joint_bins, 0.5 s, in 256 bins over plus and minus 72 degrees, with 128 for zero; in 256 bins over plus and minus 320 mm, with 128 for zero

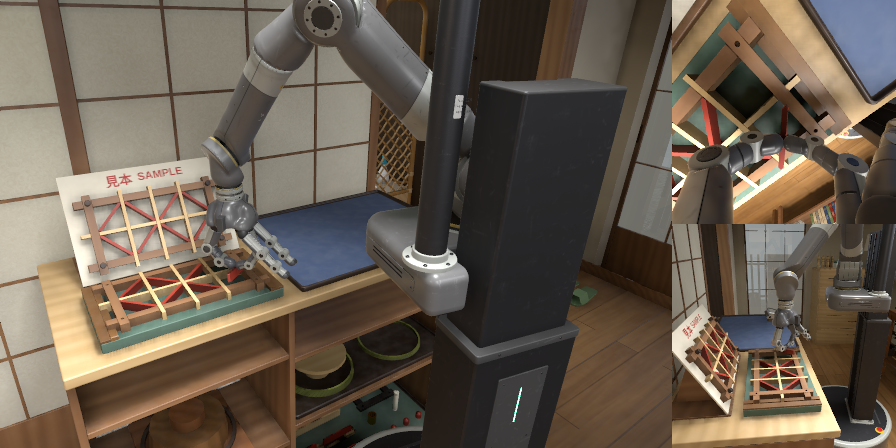R joints -82 40 -34 112 22 46 138, 351 403 873, -1 -2 -100, -54 -84 2, 0, tips 0 -13 159, 30 126 155, 0 9 160, -30 127 155. Torso joints 777. Base. Camera -650 575 1432, 84 -36 -41, -38 -93 3

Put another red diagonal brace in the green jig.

129 129 129 128 129 127 128 0 128 128 128 128 128 128 128 128 128 128 128 128 128 128 128 128
